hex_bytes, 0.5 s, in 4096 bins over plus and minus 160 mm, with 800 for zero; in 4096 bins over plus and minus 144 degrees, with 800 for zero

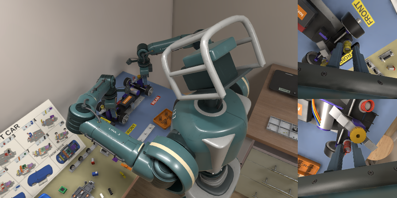R -54 831 995, 1 100 0, -4 0 100, 22. L -211 832 754, 0 100 1, 4 1 -100, 24. Base. Camera 938, -3 70 71, 100 4 0

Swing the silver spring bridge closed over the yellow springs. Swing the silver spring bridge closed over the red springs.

8007FE75D8008007F6C3E8018027478007FF7F2C3E800800800
